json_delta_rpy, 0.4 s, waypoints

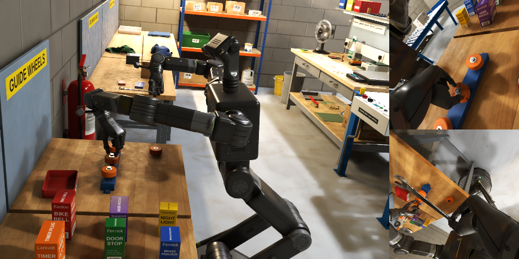R 337 -333 225, -1 100 0, 0 0 -100, 0, tips 16 39 123, 17 50 125, 6 45 63, -10 43 56, -22 42 51. L 489 54 82, 0 0 -100, 81 -58 0, 12, tips 15 -28 124, 15 -66 126, 6 -44 74, -10 -41 66, -21 -39 59. Base. Camera 372 1543 782, -12 -92 -36, -99 10 10

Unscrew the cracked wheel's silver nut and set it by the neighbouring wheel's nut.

{"right": {"position": {"x": 0.1, "y": 0.9, "z": 0.4}, "rotation": {"roll": -0.1, "pitch": -0.3, "yaw": 0.4}, "thumb": {"thumb_x": 2.2, "thumb_y": 29.0, "thumb_z": -14.9}, "index": {"index_x": 6.1, "index_y": -29.8, "index_z": -17.1}, "middle": {"middle_x": 0.0, "middle_y": -0.5, "middle_z": 0.2}, "ring": {"ring_x": -0.2, "ring_y": -0.6, "ring_z": -0.1}, "little": {"little_x": 0.3, "little_y": 0.0, "little_z": -0.1}}, "left": {"position": {"x": 1.2, "y": 0.7, "z": -0.9}, "rotation": {"roll": 0.2, "pitch": -0.4, "yaw": 0.0}, "grip": 0.06, "thumb": {"thumb_x": 0.0, "thumb_y": -4.5, "thumb_z": 0.0}, "index": {"index_x": 1.0, "index_y": 6.5, "index_z": 0.0}, "middle": {"middle_x": -0.1, "middle_y": -0.1, "middle_z": 0.2}, "ring": {"ring_x": -0.1, "ring_y": -0.1, "ring_z": 0.2}, "little": {"little_x": 0.1, "little_y": -0.4, "little_z": -0.1}}, "base": {"forward": 0.5, "left": 0.1, "turn_left": 0.0}}
